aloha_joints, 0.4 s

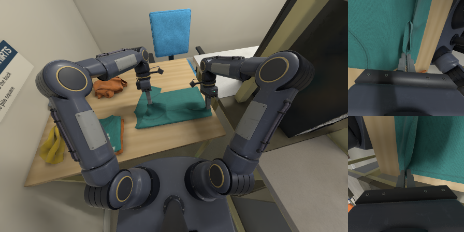R joints 3 37 8 86 -24 90 -83, 423 -235 45, -47 -7 -88, 87 16 -47, 5. L joints -8 44 14 72 -13 96 -53, 454 91 88, -47 -8 -88, -87 -15 47, 2. Torso joints 386. Base. Head -5 58. Camera 42 -6 585, 53 -5 -85, -9 -100 0
[-0.137, 0.776, 0.237, 1.259, -0.222, 1.674, -0.923, 0.02, 0.048, 0.639, 0.140, 1.498, -0.420, 1.572, -1.451, 0.04, 0.386, 0.000, 0.000, 0.000, -0.086, 1.013]

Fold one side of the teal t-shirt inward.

[-0.107, 0.890, 0.225, 1.172, -0.222, 1.697, -0.960, 0.00, 0.045, 0.718, 0.130, 1.427, -0.418, 1.635, -1.456, 0.06, 0.386, 0.000, 0.000, 0.000, -0.086, 1.013]
